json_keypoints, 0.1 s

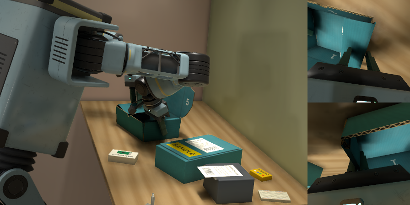R 494 -80 834, 39 -7 -92, 18 98 0, 8. L 534 139 880, -3 -21 -98, 18 96 -21, 43. Base. Camera -708 -1408 1444, 63 73 -27, 77 -64 7
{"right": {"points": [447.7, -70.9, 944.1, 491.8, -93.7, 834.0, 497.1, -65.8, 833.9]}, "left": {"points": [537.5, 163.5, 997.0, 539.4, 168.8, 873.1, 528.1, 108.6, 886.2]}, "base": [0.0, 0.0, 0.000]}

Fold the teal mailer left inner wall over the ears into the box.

{"right": {"points": [447.9, -70.6, 942.1, 492.9, -89.2, 831.9, 496.5, -69.6, 831.9]}, "left": {"points": [534.1, 153.5, 994.7, 536.4, 162.0, 871.0, 525.0, 101.5, 882.5]}, "base": [-0.1, -0.1, 0.000]}
